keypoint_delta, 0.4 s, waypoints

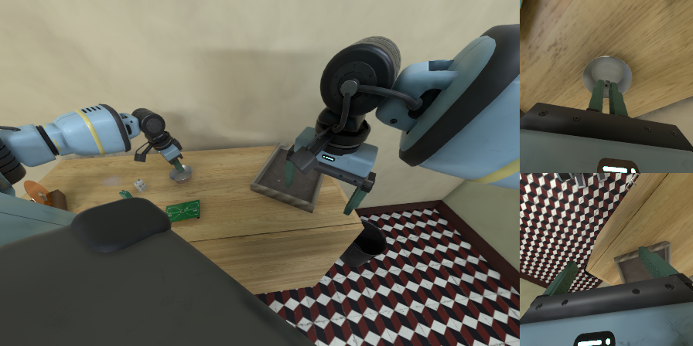R 113 267 217, 0 100 0, -84 0 55, 110. L -315 460 500, 10 99 10, -71 0 71, 12. Camera 1313, 0 70 72, 100 0 0

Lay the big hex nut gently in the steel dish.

R500500500 L499529499509500492493500508
